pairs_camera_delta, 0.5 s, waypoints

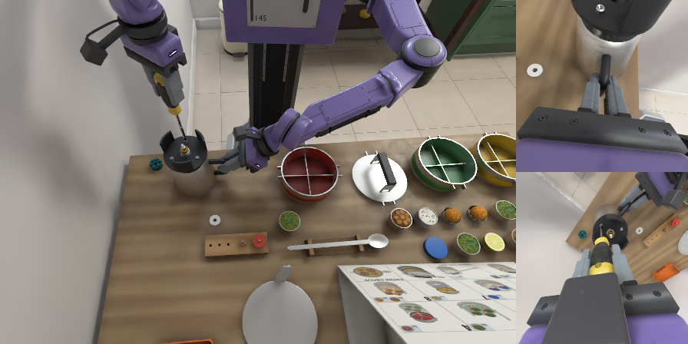R -174 -156 535, -1 50 86, 82 51 -28, 33. L -87 -19 717, -77 35 53, -6 -87 49, 14. Base. Camera 674, 1 -50 -87

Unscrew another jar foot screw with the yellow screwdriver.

R: position x=-1 y=-2 z=-4 rotation rx=-0.1 ry=+6.0 rz=+9.4 grip=-33 | L: position x=+0 y=+0 z=+0 rotation rx=+0.0 ry=+0.2 rz=+0.0 grip=-14 | base forward=+0 left=+0 turn_left=+0.0
